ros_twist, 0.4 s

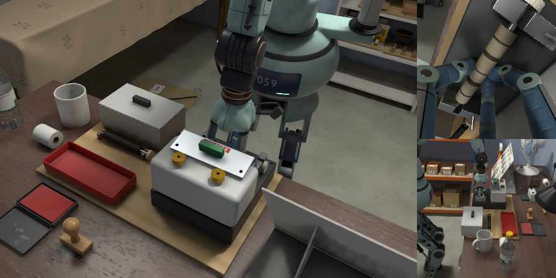R 391 -42 84, 0 0 -100, 98 -20 0, 13, tips 0 -23 146, 4 8 146, -9 7 144. Base. Camera 997 74 648, -73 -20 -65, -30 95 5

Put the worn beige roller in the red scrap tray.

twist: {linear: {x: -0.002, y: 0.002, z: 0.049}, angular: {x: 0.00, y: 0.00, z: 0.00}}
gripper: {position: 0.000}
thumb: {thumb_x: 0.000, thumb_y: 0.000, thumb_z: 0.000}
index: {index_x: 0.000, index_y: 0.000, index_z: 0.000}
middle: {middle_x: 0.000, middle_y: 0.000, middle_z: 0.000}
cmd_vel: {linear: {x: 0.000, y: 0.000}, angular: {z: 0.000}}
